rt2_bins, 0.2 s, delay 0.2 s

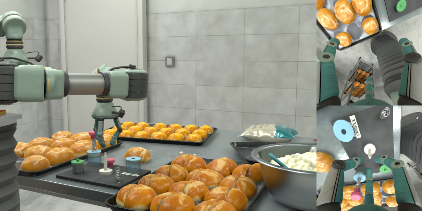R 529 -229 130, 0 0 -100, -64 77 0, 30, tips 0 -23 147, 20 11 147, -20 11 147. L 443 91 320, 0 0 -100, 0 -100 0, 142, tips 0 82 147, 71 -41 147, -71 -41 147. Camera -732 -966 456, 91 38 -13, 39 -92 -1

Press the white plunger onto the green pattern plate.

0 128 128 111 128 128 128 201 128 128 128 128 128 128 128 128 128 128 128 128 128 128 128 0 128 128 128 128 128 128 128 128 128
